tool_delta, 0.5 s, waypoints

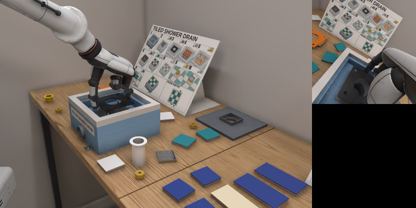R -137 378 881, -7 99 11, 82 -1 58, 68, tips 21 6 177, 22 126 178, 9 64 89, -15 61 79, -31 60 72. Base. Camera 492, 0 41 91, 100 -1 0

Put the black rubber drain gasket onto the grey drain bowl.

R499499505500500500485t500514501i500486501m500499500r500501500l501499501
